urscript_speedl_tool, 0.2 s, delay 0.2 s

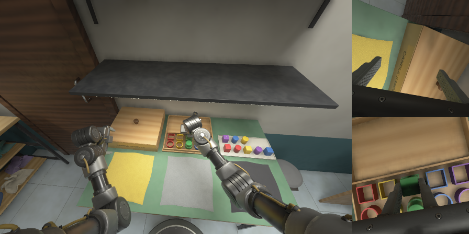R 85 664 497, 4 91 41, 100 0 -9, 32. L -355 613 409, 0 88 48, 0 -48 88, 110. Base. Head 0 46. Camera 1515, 0 72 70, 100 0 0

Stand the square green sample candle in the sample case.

speedl(in_tool([-0.011, 0.000, 0.027, 0.00, 0.00, 0.00]), a=5) # right
rq_move(191) # right
speedl(in_tool([0.000, 0.000, 0.000, 0.00, 0.00, 0.00]), a=5) # left
rq_move(0) # left
set_base([0.000, 0.000, 0.00])
set_head([0.00, 0.00])
